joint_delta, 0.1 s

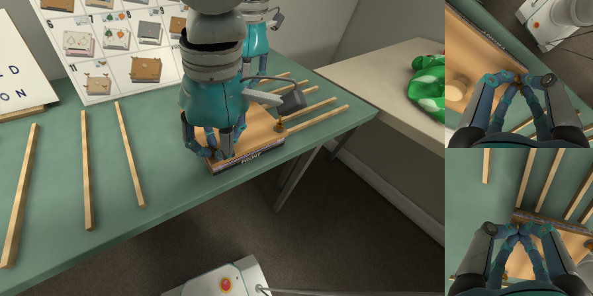R joints 52 37 -53 91 -118 94 77, 471 -193 861, 0 -1 -100, -93 37 0, 6, tips 0 -10 121, 9 0 121, 0 9 121, -9 0 121. L joints 92 4 -98 87 -91 65 -76, 323 -79 861, 0 0 -100, -100 -7 0, 14, tips 0 14 123, 16 0 124, 0 -14 123, -15 0 124. Torso joints 488. Base. Head -20 50. Camera 149 -27 1077, 60 -22 -77, -34 -94 0

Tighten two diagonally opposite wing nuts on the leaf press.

R477479539498471530775494t500503499i495500498m500494497r505500497 L502500497504496496211501i496500499m500500500r501500499 B500500500
